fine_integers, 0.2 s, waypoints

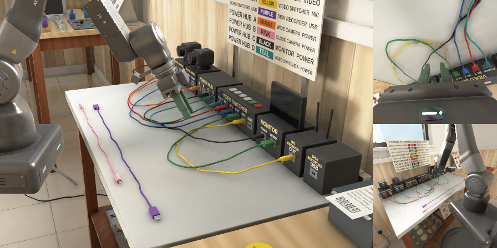R 536 75 84, 45 -5 -89, 12 99 1, 25. Camera 549 -1052 534, -1 92 -40, 100 1 0
53596,7478,8404,1602,26694,-275,2534

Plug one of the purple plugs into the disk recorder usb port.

52509,2313,8347,3346,26557,-695,2534
